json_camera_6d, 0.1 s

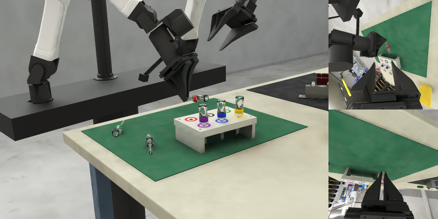R 56 -34 1120, 52 84 -17, 65 -26 71, 6. L 147 -190 1124, -45 86 -24, 77 51 38, 44. Camera 359, -5 -95 -30
{"right": {"position": [0.056, -0.034, 1.120], "rotation": [-0.550, 0.481, 0.683, 0.655, -0.260, 0.710], "gripper": 0.006}, "left": {"position": [0.147, -0.190, 1.124], "rotation": [-0.448, 0.017, 0.894, 0.770, 0.515, 0.376], "gripper": 0.044}}

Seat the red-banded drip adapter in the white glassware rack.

{"right": {"position": [0.055, -0.046, 1.113], "rotation": [-0.488, 0.589, 0.644, 0.636, -0.265, 0.725], "gripper": 0.002}, "left": {"position": [0.129, -0.172, 1.106], "rotation": [-0.443, 0.012, 0.896, 0.772, 0.513, 0.375], "gripper": 0.044}}
